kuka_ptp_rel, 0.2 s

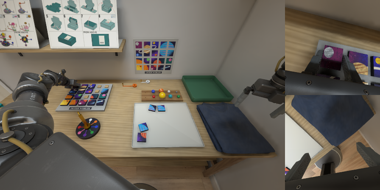R joints 125 20 -125 83 -72 35 149, 588 -234 271, 0 0 -100, 0 -100 0, 110. L joints 71 70 -118 29 -12 25 -66, 490 902 40, 56 32 -76, 49 -87 0, 47. Torso joints 708. Base. Head 29 43. Camera 122 38 609, 64 35 -68, 48 -88 0

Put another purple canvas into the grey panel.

R: PTP_REL {A1 0.13, A2 0.44, A3 0.07, A4 0.47, A5 0.05, A6 -0.17, A7 0.08}
L: PTP_REL {A1 1.42, A2 1.14, A3 -0.26, A4 2.52, A5 -0.68, A6 -1.53, A7 -0.78}
L: GRIP(59.6)
